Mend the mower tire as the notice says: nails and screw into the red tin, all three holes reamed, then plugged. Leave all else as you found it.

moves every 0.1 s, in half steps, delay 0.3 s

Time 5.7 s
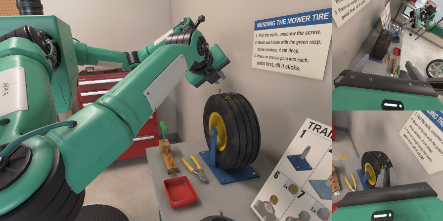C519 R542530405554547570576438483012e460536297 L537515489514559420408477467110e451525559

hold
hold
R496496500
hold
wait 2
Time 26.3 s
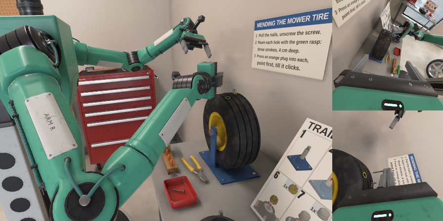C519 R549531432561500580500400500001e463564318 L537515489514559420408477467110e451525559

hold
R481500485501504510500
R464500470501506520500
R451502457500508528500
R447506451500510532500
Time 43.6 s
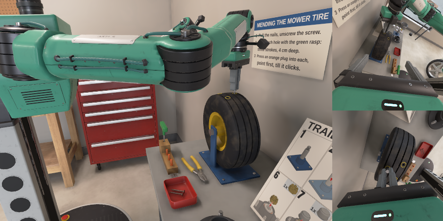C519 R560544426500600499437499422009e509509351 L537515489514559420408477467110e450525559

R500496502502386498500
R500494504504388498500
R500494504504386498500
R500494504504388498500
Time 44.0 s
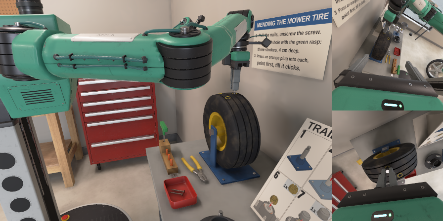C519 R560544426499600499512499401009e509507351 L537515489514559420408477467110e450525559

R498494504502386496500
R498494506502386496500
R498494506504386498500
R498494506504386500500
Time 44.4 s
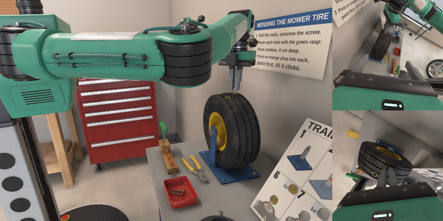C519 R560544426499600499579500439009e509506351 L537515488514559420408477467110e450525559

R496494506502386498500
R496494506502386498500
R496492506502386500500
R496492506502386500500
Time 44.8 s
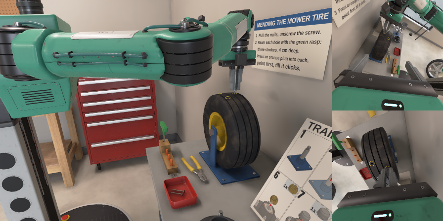C519 R561544425500600499599500516009e509505350 L537515488514559420408477467110e450524559

R494492506502386500500
R494492506504386500500
R494492506504388500500
R494492504502388500500e500490502
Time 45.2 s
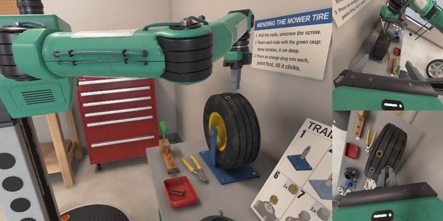C519 R561544426500600499557501582009e509505350 L537515489514559420408477467110e450525559

R494492504502386498500
R494492504502414500500
R494492504500458500500
R494492502500488500500
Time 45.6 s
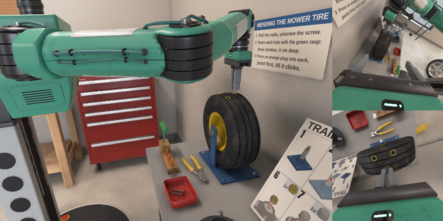C519 R561543426500600500480500598009e509503350 L537515489514559420408477467110e450525559

hold
hold
R496496500500500500500
hold
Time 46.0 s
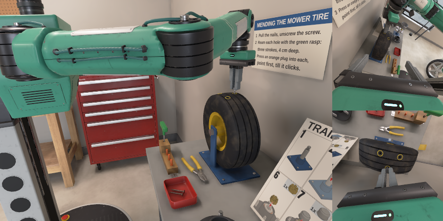C519 R561543426500600499445501583009e509503350 L537515489514559420408477467110e450525559

hold
hold
hold
R498498500
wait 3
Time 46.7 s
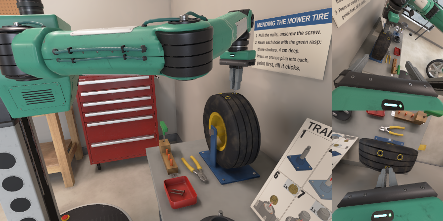C519 R561543426500600500444500583009e509503350 L537515489514559420408477467110e450525559

R496498500500500500513
hold
hold
hold
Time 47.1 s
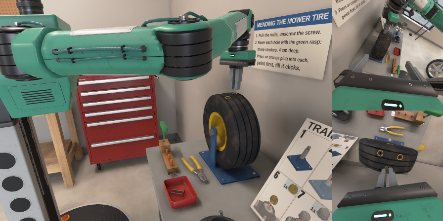C519 R561543426500600500444500583009e509503350 L537515489514559420408477467110e450525559

R498496500500514500500
R496494502500554500500
R496494502500592500500
R496496502500608500500
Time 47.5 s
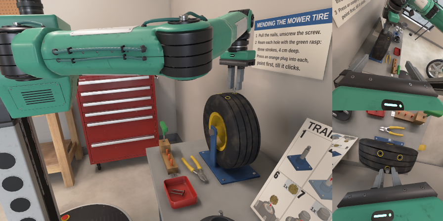C519 R561543426500600500445500583022e509503350 L537515489514559420408477467110e450525559

R496498500500612502500
R496498500500612502500
R498498500498612502500
R498498500498614500500
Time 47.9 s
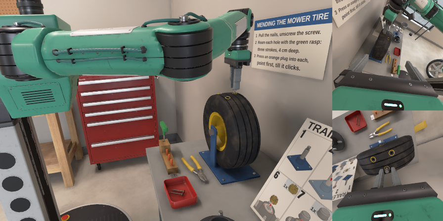C519 R560543426500600500506500600022e509503350 L537515489514559420408477467110e450525559

R498498500500612500500
R496498500500612500500
R498498500500614502500
R498500500498612502500
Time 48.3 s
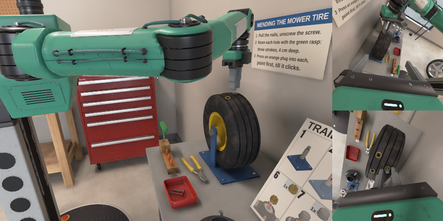C519 R560543426500600500576500565022e509504350 L537515489514559420408477467110e450525559

R498500500498612502500
R496500500498612500500
R498498500500612500500
R498498500500612500500
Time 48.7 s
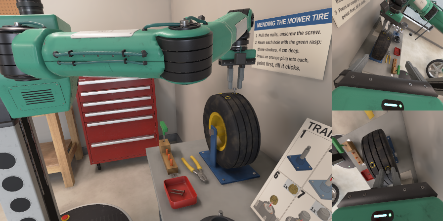C519 R561543426500600500600500490022e509505350 L537515489514559420408477467110e450525559

R498498500500614500500
R496498502498614502500
R496498500498614502500
R498498500498612502500
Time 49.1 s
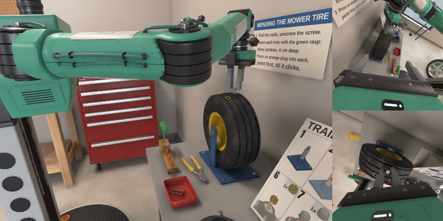C519 R561543426500600500562500422022e509506350 L537515489514559420408477467110e450525559

R498498500500612500500
R498498500500612500500
R496500500498612500500
R498500500498612502500
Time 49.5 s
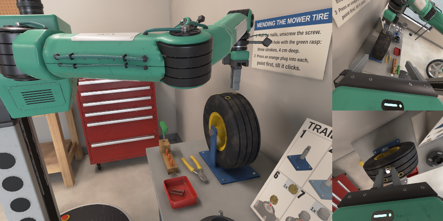C519 R561543426500600500486500401022e509507351 L537515489514559420408477467110e450525559

R498498502500612502500
R498498500500614502500
R496498500498600500500
R496498500498558500500
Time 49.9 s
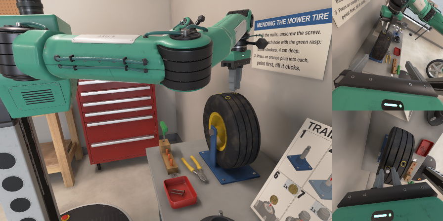C519 R561544426500600500419500441022e509508351 L537515489514559420408477467110e450525559

R498498502500522500500
R498498500
hold
hold
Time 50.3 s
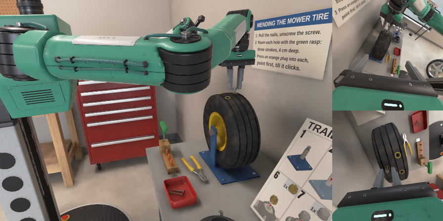C519 R560543426500600500400500494022e509509351 L537515489514559420408477467110e450525559

R498498500500498500478
hold
R498498500500500500500
hold
hold
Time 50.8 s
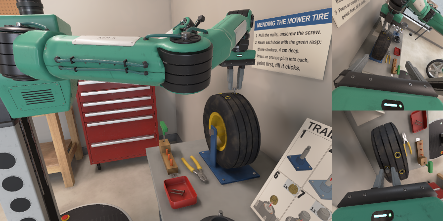C519 R560544426500600500400500494011e509510351 L537515489514559420408477467110e450525559

R496498500500468498500
R496498500500424498500
R498498500500396498500
R498496500500390500500
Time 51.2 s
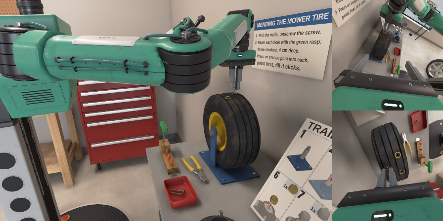C519 R561544426500600500400500492009e509510351 L537515489514559420408477467110e450525559

R498496502502388498500
R498496502502386498500
R498496502502386498500
R500496502502388498500
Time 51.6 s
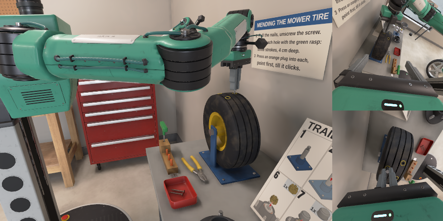C519 R560543426499600499430499428009e509509351 L537515489514559420408477467110e450525559

R500496502502386498500
R500496502502386498500
R500496504502386498500
R500496504504386498500
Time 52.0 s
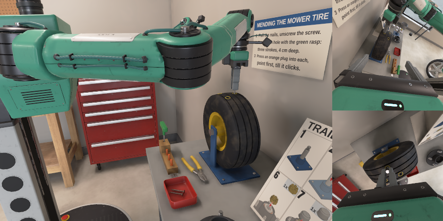C519 R560543426499600499503499400009e509507351 L537515489514559420408477467110e450525559

R498494504504388498500
R498494504504386498500
R498494506502388498500
R498494506502388498500
